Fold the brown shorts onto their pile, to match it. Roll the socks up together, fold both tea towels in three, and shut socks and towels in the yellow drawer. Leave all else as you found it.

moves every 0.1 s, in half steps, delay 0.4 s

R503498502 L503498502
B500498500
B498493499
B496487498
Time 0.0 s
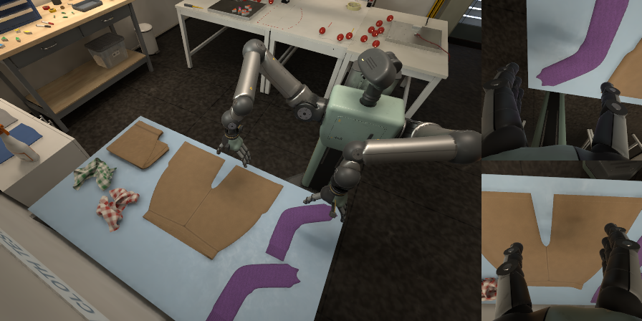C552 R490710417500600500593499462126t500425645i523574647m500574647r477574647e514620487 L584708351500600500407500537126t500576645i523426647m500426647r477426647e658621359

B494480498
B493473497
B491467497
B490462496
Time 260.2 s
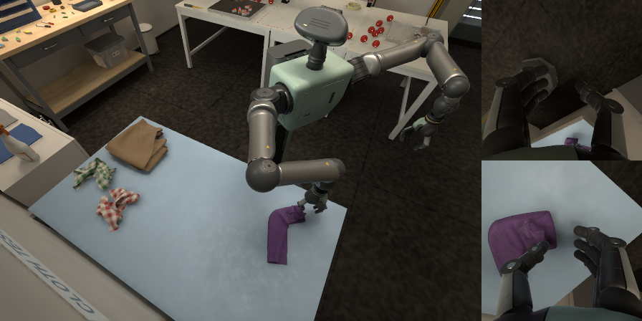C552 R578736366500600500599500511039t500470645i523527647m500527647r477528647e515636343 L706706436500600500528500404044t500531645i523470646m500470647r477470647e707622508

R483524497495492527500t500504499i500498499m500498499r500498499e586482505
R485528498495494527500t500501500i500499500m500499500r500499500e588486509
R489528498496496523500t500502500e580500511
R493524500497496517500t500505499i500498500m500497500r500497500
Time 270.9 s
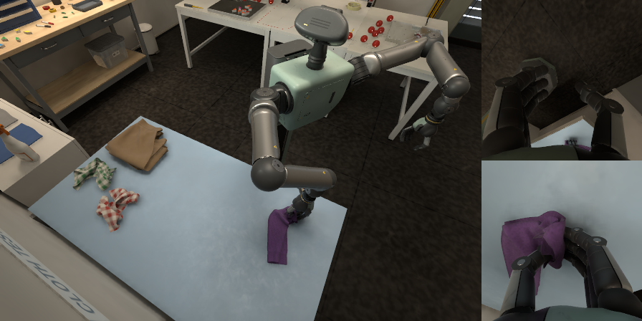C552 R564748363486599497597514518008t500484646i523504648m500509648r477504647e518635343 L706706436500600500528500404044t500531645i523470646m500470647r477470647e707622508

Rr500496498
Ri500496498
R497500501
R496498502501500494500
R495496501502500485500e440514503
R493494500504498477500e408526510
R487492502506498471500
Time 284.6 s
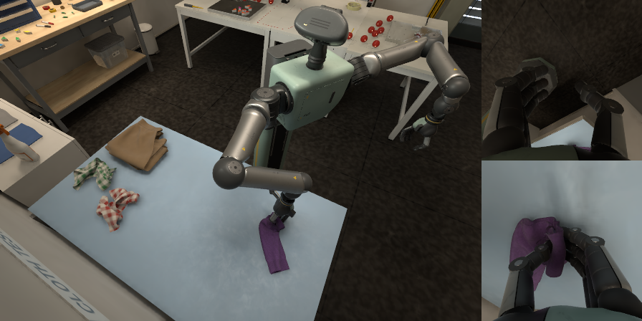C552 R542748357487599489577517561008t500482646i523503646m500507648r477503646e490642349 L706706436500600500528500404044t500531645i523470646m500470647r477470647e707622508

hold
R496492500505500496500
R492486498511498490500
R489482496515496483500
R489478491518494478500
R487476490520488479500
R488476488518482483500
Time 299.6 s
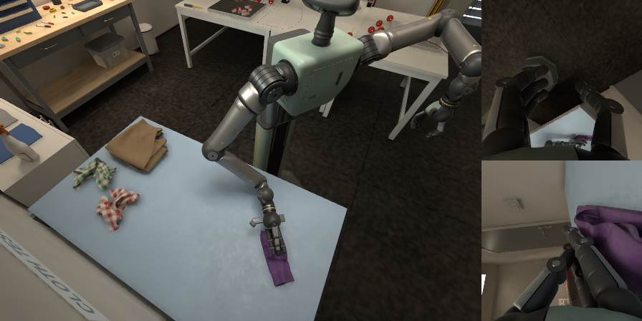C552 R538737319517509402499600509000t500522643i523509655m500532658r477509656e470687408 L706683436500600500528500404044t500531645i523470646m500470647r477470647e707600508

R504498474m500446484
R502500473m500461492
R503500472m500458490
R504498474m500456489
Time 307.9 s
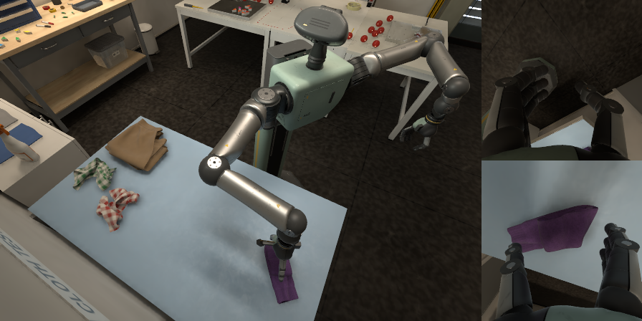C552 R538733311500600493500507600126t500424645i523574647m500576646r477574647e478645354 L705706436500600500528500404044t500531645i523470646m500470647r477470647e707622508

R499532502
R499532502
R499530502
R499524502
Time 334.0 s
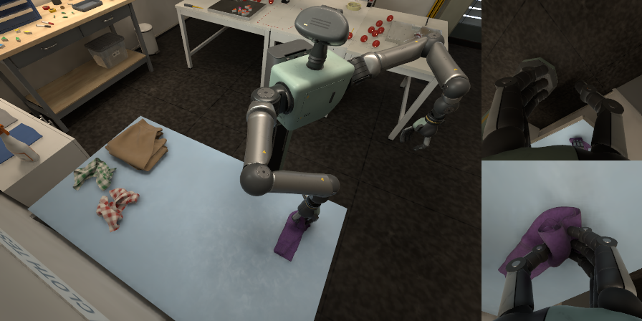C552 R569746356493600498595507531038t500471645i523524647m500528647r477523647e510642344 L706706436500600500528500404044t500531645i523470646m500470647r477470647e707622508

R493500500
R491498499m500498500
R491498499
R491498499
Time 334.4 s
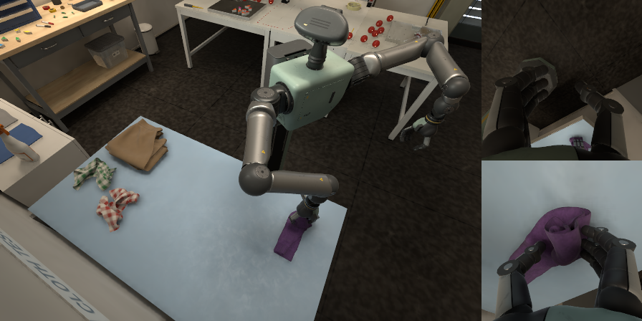C552 R568746355493600497595508531053t500465645i523538646m500536647r477537646e509642344 L706706436500600500528500404044t500531645i523470646m500470647r477470647e707622508

R491500499
R494500499
R494498499
R493498500
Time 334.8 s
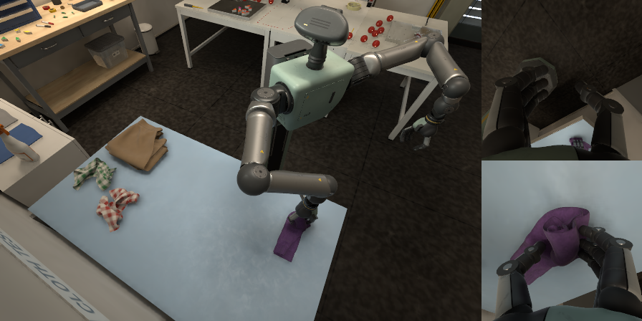C552 R567746355493600498595508531052t500465644i523535646m500535647r477535646e508642344 L706706436500600500528500404044t500531645i523470646m500470647r477470647e707622508

hold
hold
hold
hold
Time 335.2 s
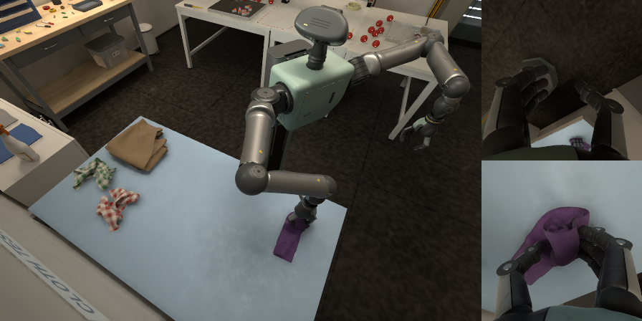C552 R566746354493600498595508531052t500464644i523535646m500535647r477534646e506642344 L706706436500600500528500404044t500531645i523470646m500470647r477470647e707622508

R502486501t500496501i500503501m500503500r500503501
R505470503e507476500
R503452502501496498500i500503500r500503500e499450502
R498442499502494497500t500498500e487446506
R491440492502490497500e473458510
R482450484503486495500e460474513
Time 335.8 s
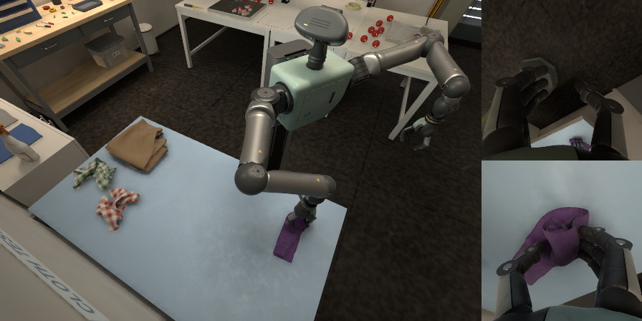C552 R566743355493600498595508531056t500462645i523537647m500536647r477536647e507639344 L706706436500600500528500404044t500531645i523470646m500470647r477470647e707622508

R478468475503480495500
R476488467502472497500
R473498460501468498500
R468498453501466498500
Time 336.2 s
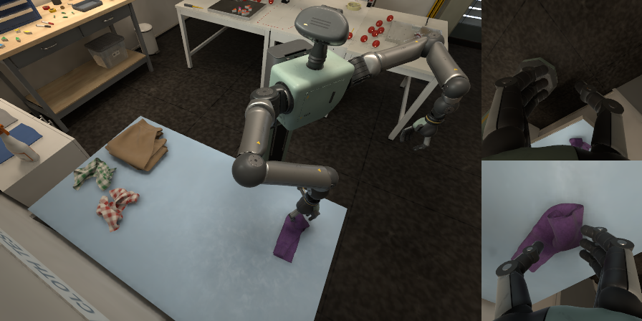C552 R565732354495600498593505537058t500461645i523538646m500537647r477538646e501630346 L706706436500600500528500404044t500531645i523470646m500470647r477470647e707622508

R465498446501466498500
R465500446501466498500
R466500447501466498500
R468500448501468498500e486494508
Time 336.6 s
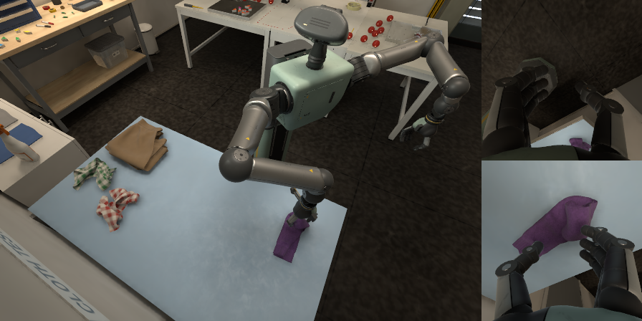C552 R560729346498600499583502556059t500460645i523538646m500537647r477538646e492630349 L706706436500600500528500404044t500531645i523470646m500470647r477470647e707622508

R473504449500468500500
R473510451500468500500
R473516451498466499500
R475518452498468499500
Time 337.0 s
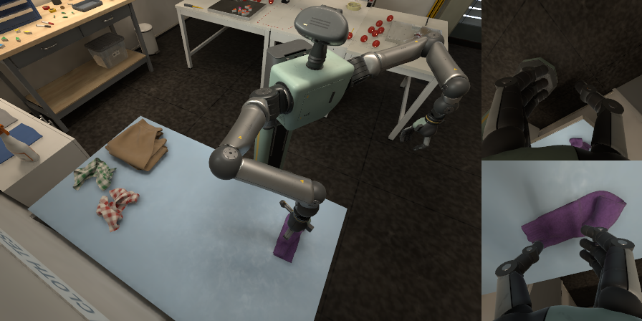C552 R553730334500600501566500575059t500460645i523538646m500537647r477538646e487630351 L705706436500600500528500404044t500531645i523470646m500470647r477470647e707622508

R481514463500476500500
R487510476499484502500
R494506487497490501500
R498500496
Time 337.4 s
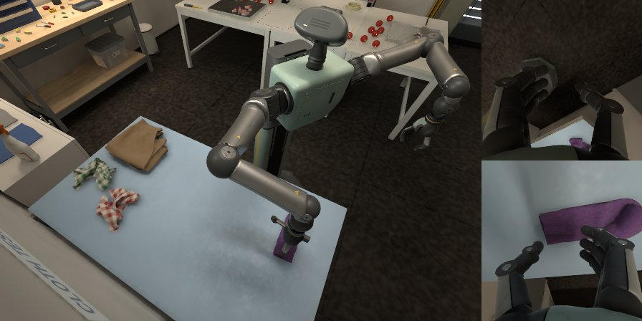C552 R547732322500600500545499589059t500460645i523538646m500537647r477538646e486631351 L706706436500600500528500404044t500531645i523470646m500470647r477470647e707622508

hold
hold
R498506503503502499500t500502500i500498500m500498500r500498500
R495514504505504499500t500505500i500495500m500495500r500495500
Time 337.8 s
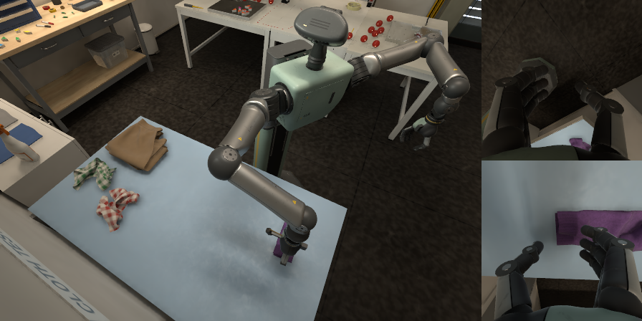C552 R545735317500600500535500594059t500460645i523538646m500537647r477538646e487631351 L706706436500600500528500404044t500531645i523470646m500470647r477470647e707623508

R493522503507506497500i500491500
R493526503508506495500t500505500i500495500m500495500r500495500
R493530503510508495500t500505500i500495500m500495500r500495500
R495530504509508496500t500505500i500496500m500495500r500495500
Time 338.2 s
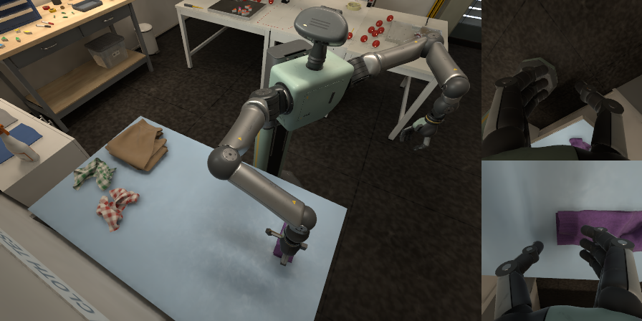C552 R545736317500600502537498593056t500462645i523536646m500536647r477536646e487632351 L706706436500600500528500404044t500531645i523470646m500470647r477470647e707622508

R496530502t500502500i500499500m500499500r500499500
R499528502501502498500t500505499i500497500m500497500r500498500
R501522503t500503500i500499500m500499500r500498500
R499514502t500504499i500498500m500498500
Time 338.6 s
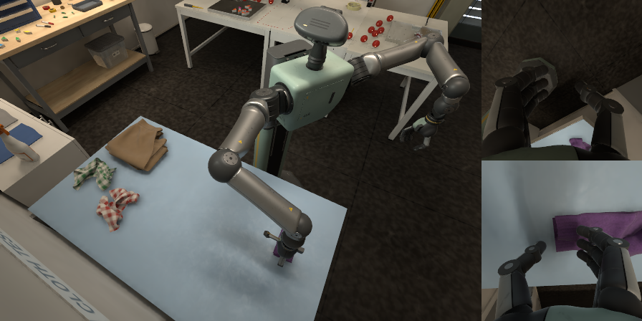C552 R544743318504600509541491591045t500467645i523530647m500530647r477530647e488636350 L705706436500600500528500404044t500531645i523470646m500470647r477470647e707623508

Rt500501500i500499500
R499500502
hold
hold
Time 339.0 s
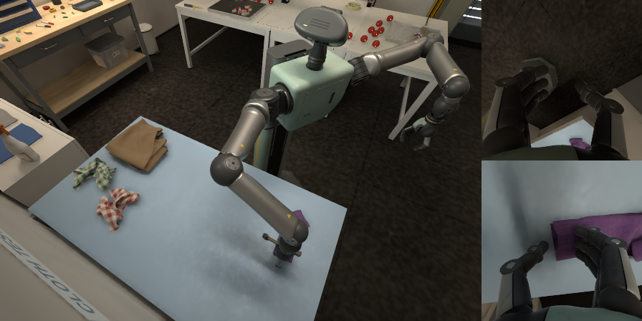C552 R544748318504599509542490590040t500470645i523528647m500528647r477529647e489638350 L706706436500600500528500404044t500531645i523470646m500470647r477470647e707623508

hold
R499500502i500501500
R499502502
hold
R499502502
Rm500501500
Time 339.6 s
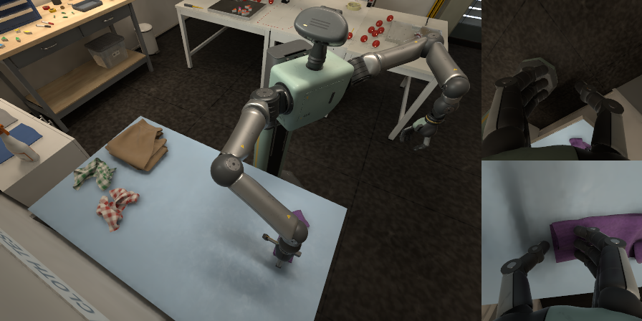C552 R544748318505599509542490590039t500471645i523528647m500527647r477528646e489639350 L706706436500600500528500404044t500531645i523470646m500470647r477470647e707622508

hold
R499502502
hold
hold
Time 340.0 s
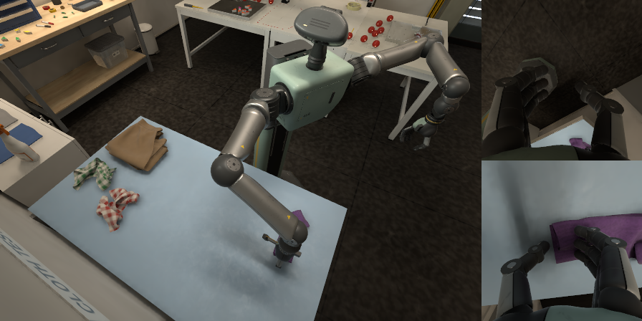C552 R544749318504599509542490590039t500471645i523528647m500528647r477528646e489639349 L706706436500600500528500404044t500531645i523470646m500470647r477470647e707622508

hold
Rt500499500
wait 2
R498502503t500503500i500497500m500497500r500497500
R499502506t500504500i500495500m500495500r500495500
R500500507
R502500508t500504500i500495500m500495500r500495500
R502500508t500504500i500495500m500495500r500495500
R502500508t500504500i500495500m500495500r500495500
R500500507t500504500i500495500m500496500r500495500
R500500507t500504500i500495500m500496500r500495500
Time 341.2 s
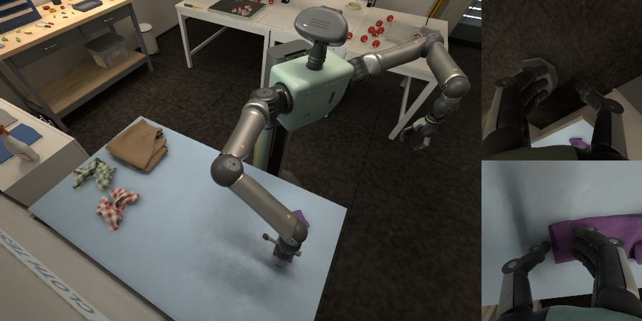C552 R544749319505599509542490590032t500474645i523524647m500524646r477524646e489639350 L706706436500600500528500404044t500531645i523470646m500470647r477470647e707622508

R502500508t500504500i500495500m500496500r500495500
R502500508t500504500i500495500m500496500r500495500
R500500507t500504500i500495500m500496500r500495500
R500502507t500504500i500495500r500495500
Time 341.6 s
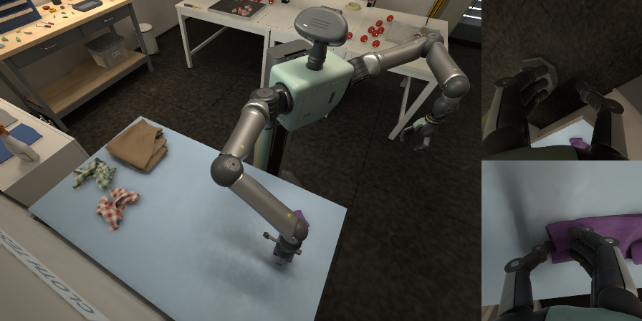C552 R545749320505599509542490590023t500478645i523518647m500519646r477518646e488639350 L706706436500600500528500404044t500531645i523470646m500470647r477470647e707622508

R501502505t500504500i500495500m500497501r500495500
R500500504t500504500i500495500m500497501r500495500
Rt500504500i500495500m500497501r500495500
R497502501t500504501i500495500m500496501r500495500
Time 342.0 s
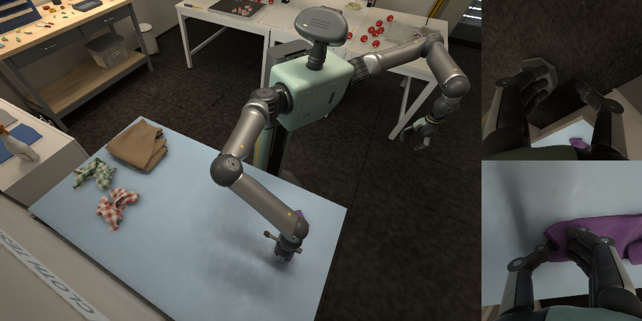C552 R545749322505599509542490590014t500482645i523513647m500514646r477513647e488639350 L706706436500600500528500404044t500531645i523470646m500470647r477470647e707622508

Rt500504500i500495500m500496500r500495500
Rt500505500i500494500m500495500r500495500
Rt500506500i500494500m500494500r500495500
Rt500506500m500499500
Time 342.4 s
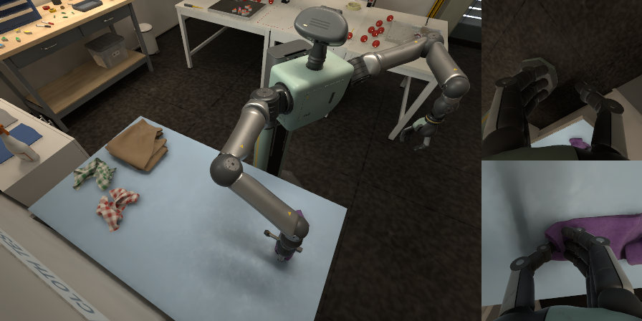C552 R546748322505599509542490590007t500486645i523507647m500510646r477507647e488639350 L706706436500600500528500404044t500531645i523470646m500470647r477470647e707622508

Rt500503499i500498499m500498499r500499499
Rt500507497i500496498m500495498r500497499
Rt500510495i500495497m500492497r500496498
Rt500513494i500494497m500491497r500495498
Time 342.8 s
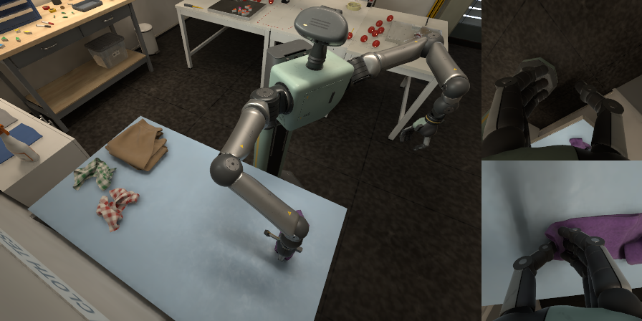C552 R546748322505599509542490590003t500488646i523502647m500509648r477502647e488639350 L706706436500600500528500404044t500531645i523470646m500470647r477470647e707622508

Rt500512495r500496498
hold
hold
R500490504497500501500
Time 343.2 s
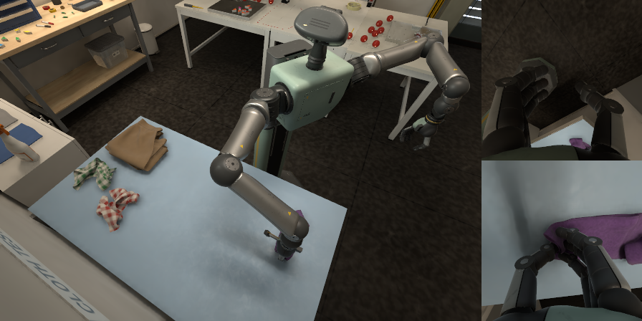C552 R546748322505599509542490590001t500490645i523499646m500509647r477498645e488639350 L706706436500600500528500404044t500531645i523470646m500470647r477470647e707622508

R500480507493500503500
R505468510487500506500
R510458518483504509500
R515456525482508510500
R516458531481510512500
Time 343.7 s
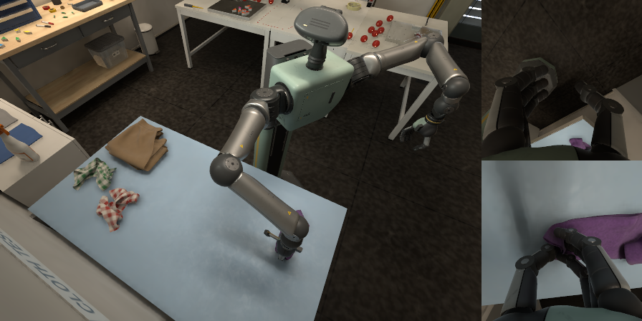C552 R546747322504600508542491590001t500492645i523497645m500510648r477495644e487638350 L706706436500600500528500404044t500531645i523470646m500470647r477470647e707622508

R517464534479510511500
R519468535479512511500
R521474536481514512500e557476483
R522478534481516512500e571466482
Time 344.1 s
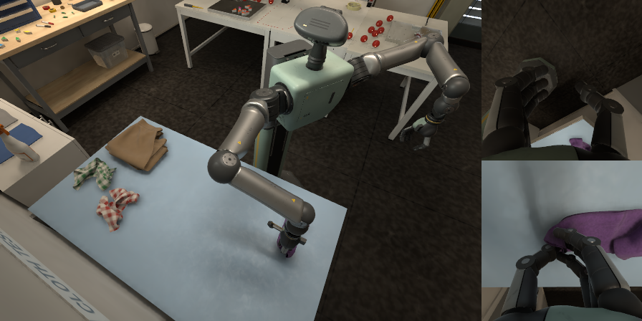C552 R548739326497600496546505589001t500492645i523496644m500510648r477495644e488634350 L705706436500600500528500404044t500531645i523470646m500470647r477470647e707622508

R522482534483518513500e589460484
R521484536485518514500e605458488
R523488535485518514500e614462494
R522490534485520514500e612468500
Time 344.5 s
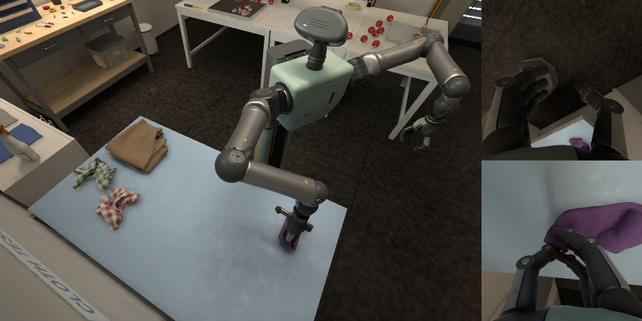C552 R553732334487597480554524581000t500492645i523496644m500510648r477495644e498628347 L705706436500600500528500404044t500531645i523470646m500470647r477470647e707622508

R522492534485520514500e619472508
R524494531486520512500e618476517
R523498528487520513500e614484524
R524502526489522514500e611492529
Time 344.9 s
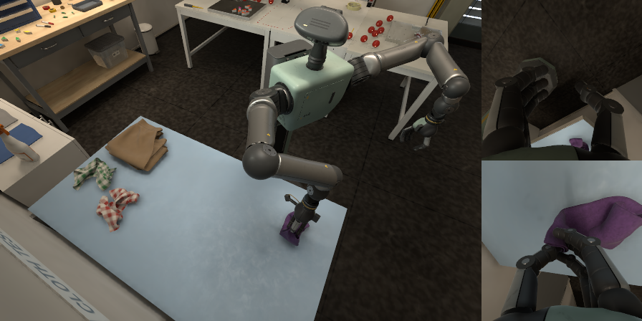C552 R557730341475593472560538570000t500492645i523496644m500511648r477495644e521620346 L706706436500600500528500404044t500531645i523470646m500470647r477470647e707622508

R526504523489522514500e606500533
R527506521489520514500e604502541
R528508519491520515500e597510544
R531508519491520515500e594514550
